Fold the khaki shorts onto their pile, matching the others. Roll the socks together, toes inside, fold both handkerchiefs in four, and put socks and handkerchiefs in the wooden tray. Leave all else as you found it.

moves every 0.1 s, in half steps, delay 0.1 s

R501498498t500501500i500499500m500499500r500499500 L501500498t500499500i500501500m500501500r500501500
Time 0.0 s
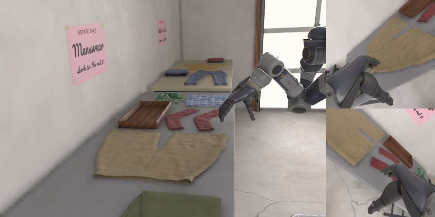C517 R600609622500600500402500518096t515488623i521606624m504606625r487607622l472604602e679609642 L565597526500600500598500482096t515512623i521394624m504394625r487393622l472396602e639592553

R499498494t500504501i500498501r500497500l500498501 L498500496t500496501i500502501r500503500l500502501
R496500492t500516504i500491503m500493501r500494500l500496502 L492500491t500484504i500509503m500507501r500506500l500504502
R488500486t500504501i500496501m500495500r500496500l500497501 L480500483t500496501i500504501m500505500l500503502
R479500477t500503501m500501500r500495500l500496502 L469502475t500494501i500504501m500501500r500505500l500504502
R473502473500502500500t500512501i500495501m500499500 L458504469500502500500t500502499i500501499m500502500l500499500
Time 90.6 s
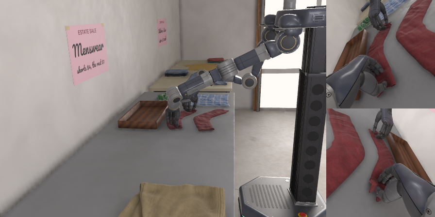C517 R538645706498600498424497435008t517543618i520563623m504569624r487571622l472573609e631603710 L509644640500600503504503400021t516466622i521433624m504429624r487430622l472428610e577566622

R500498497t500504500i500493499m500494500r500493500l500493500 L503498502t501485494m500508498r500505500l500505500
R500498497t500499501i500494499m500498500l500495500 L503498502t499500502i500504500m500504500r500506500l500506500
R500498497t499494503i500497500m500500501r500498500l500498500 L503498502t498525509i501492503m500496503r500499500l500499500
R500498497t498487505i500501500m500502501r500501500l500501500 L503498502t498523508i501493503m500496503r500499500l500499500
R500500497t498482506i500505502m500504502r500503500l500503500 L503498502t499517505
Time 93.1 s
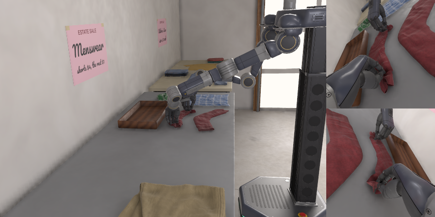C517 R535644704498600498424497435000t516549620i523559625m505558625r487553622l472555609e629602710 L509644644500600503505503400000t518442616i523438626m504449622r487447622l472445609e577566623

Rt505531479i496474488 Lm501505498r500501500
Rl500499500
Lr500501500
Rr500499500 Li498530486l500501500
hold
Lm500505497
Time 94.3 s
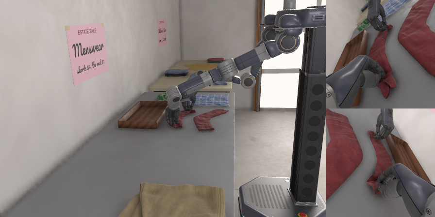C517 R535644703498600498424497435000t515549620i522559626m503556625r487551622l472554609e629602710 L509645644500600503505503400000t514438615i522448624m504452621r487450622l472447609e577566623

R500498500 L503496500
R500494500 L503490500i498520490
R503486500 L503482500
R506472499 L504474501
R508464499 L507466500
R511458498 L508460499
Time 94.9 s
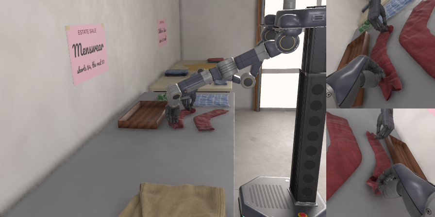C517 R536640703498600498424497435000t515549620i522559626m503556625r487551622l472554609e629602710 L510640644500600503505503400000t514438615i521448624m504452621r487450622l472447609e578565626

R513458499 L511458498
R514458498 L514458498e504482528
R517458497 L514460498t506485489i498518491m501503499
R520460497 L515460496500502500500t504492495i499513493m501501500
R524462498500502500500 L518460499t503499500i500509495m500499501
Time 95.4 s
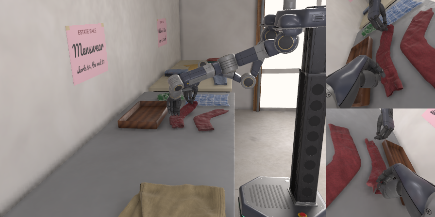C517 R539629703498600498424497435000t515549620i522559626m503556625r487551622l472554609e630602710 L512629644499600503504503400000t514438615i522448624m504451622r487450622l472447609e581562635

R526462499 L522462501498502499500t501506504i499503497m500497501
R529464501500504500500 L526466502498504499500t499514507i498497500m500495502
R533468502 L528468503500504500500t498519509i499495502m500494503
R535472503500502500500 L531470505t498519508i500496502
R535474503500502500500 L532472507500504500500t498519508i500493502m500498502
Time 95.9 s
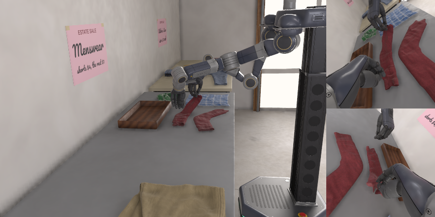C517 R547619703498600498422497437000t515549620i522559626m503556625r487551622l472554609e633604710 L519619644499600503502503400000t515440617i523447623m504450623r487450622l472447609e585560642

R536476502500504500500 L532476507i501496502m499499502
R533480502 L530480507t497519507
R526486502 L524484505501502498500i501497502e511492516
R517492500 L516490502t497518506i501498502
R510496500 L509496502i501498502m500497502
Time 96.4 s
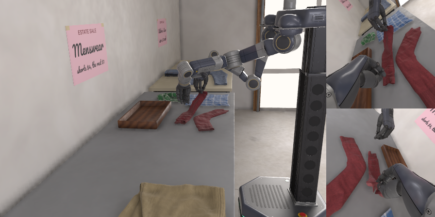C517 R555614704497600498421497439000t515549620i522559626m503556625r487551622l472554609e637605709 L526614646500600503499503400000t514443617i524446625m503452623r487450622l472447609e590559649

R504498501501502498500 Lt497519506i501500502
Lt497517505i501497501m500497502
R501498498500500500500 Lt496515504i501497500
Lt496513504i500499499
Lm499496502
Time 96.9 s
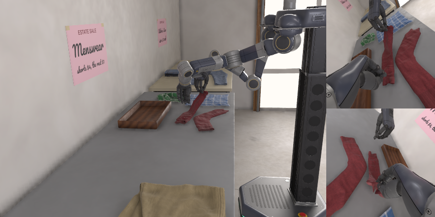C517 R556614704498600499420497439000t515549620i522559626m503556625r487551622l472554609e638606709 L527614646500600503499503400000t515448618i525447626m504454623r487450622l472447609e591559650

Lt496512503i502494501
L502500501500502500500t495513503i502494501m498494502r500498500l500499500
L501502506t495516504i503492502m498492503r500496500l500497500
L497508510500506500500t495522505i501490501m498487503r500492500l500492500
L497512518500510500500t496514503i500494500r500495500l500494500
L495516521500512500500t500511502i499491500m501489501r500494499l500493500
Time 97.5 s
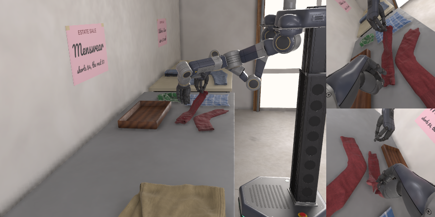C517 R556614704498600499420497439000t515549620i522559626m503557625r487551622l472554609e638606709 L526615649500600503495503400008t510466622i526441628m502445625r487444622l472442609e590559649

L493520522500514500500t501502501i499495499m500495500r500496500
L493522522500514500500t502506501i500490499m501492500r500491500l500492500
L496524522502514501500t502499501i499499498m501499500r500497500l501498500
L496524522500514503500t502506501i499493499m501493500r500492500l501492500
L496524519499514502500t502502501i498498499m501498500r500497500l500497500
